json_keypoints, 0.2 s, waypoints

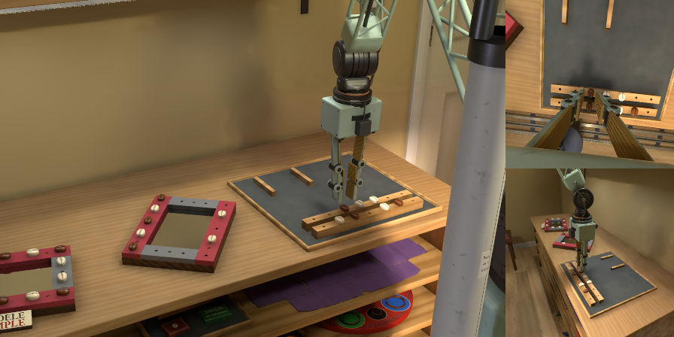R 777 -225 865, 1 0 -100, -1 -100 0, 29. Camera -496 745 1681, 79 -44 -43, -48 -88 1
{"arm": {"points": [776.2, -225.4, 985.4, 777.1, -200.6, 865.5, 776.6, -249.3, 865.4]}}

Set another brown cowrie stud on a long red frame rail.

{"arm": {"points": [775.6, -228.1, 981.4, 775.3, -203.3, 861.5, 776.0, -251.9, 861.3]}}
